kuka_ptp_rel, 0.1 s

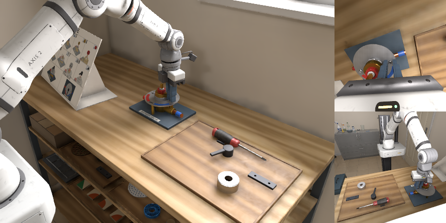R joints -3 51 75 0 53 -163, 717 36 83, 1 0 -100, -24 -97 -1, 14. Torso joints 526. Base. Camera -15 -664 639, 61 60 -52, 70 -72 -1

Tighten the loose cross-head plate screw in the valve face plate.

; hold
